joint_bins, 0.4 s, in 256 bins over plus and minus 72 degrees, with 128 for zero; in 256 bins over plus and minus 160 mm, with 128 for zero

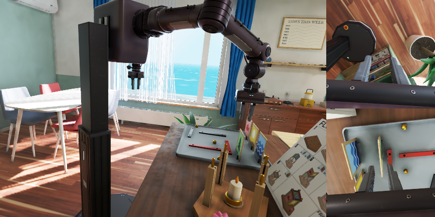R joints 86 94 -104 88 -72 1 50, 341 -572 202, 0 1 -100, -57 82 0, 24. L joints 84 69 -105 136 -77 -16 66, 299 235 217, 0 0 -100, 100 1 0, 36. Torso joints 941. Base. Camera -471 -902 422, 66 71 -25, 74 -67 7

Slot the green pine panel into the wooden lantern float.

121 123 123 125 140 130 129 55 128 128 128 128 128 128 128 84 128 128 128 128
